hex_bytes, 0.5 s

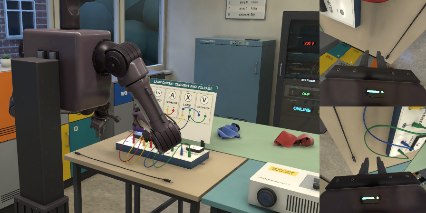R 22 581 1614, 42 91 6, 49 -28 83, 23. L -293 581 1830, -15 88 46, -42 37 -83, 23. Base. Camera 1546, 0 23 97, 100 -2 0

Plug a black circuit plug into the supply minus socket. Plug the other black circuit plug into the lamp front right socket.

71C4B0A29ADD46C730CB25AFB04A815394C1B13CB2800800800
